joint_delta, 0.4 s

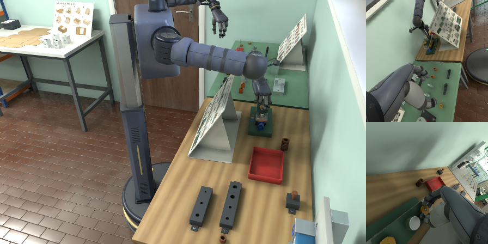R joints 82 28 -104 98 67 -109 158, 500 -189 933, 0 -1 -100, 8 -100 1, 20, tips 14 28 125, 24 63 125, 6 64 125, -10 42 57, -22 42 51. L joints 102 90 -98 103 123 -75 -60, 418 399 1093, 0 0 -100, -33 94 0, 57, tips 15 -11 124, 24 -82 125, 6 -83 126, -10 -40 66, -21 -40 59. Torso joints 761. Base. Camera -6 -1329 1672, 9 82 -56, 99 -13 -4

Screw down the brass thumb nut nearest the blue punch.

R500501500501500501499509t500495500i500504500m500504500r500499500l500499500 L500500500500500500500499t500500500i500500500m500500500r500500500l500500500 B500500500
